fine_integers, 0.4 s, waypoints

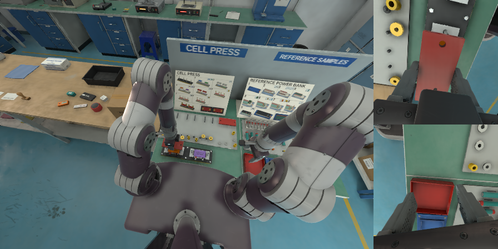R 280 -286 990, 0 0 -100, 97 26 0, 67. L 294 146 928, 0 1 -100, -100 0 0, 56. Base. Camera 9 10 1644, 52 9 -85, 16 -99 0
27979,-28577,99007,19083,24875,-10,6734,29400,14591,92796,-22130,22184,22,5552,0,0,0

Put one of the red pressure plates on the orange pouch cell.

27969,-28547,99055,19081,24880,-7,6734,28496,14205,92211,-22153,22209,14,4948,-5,9,4
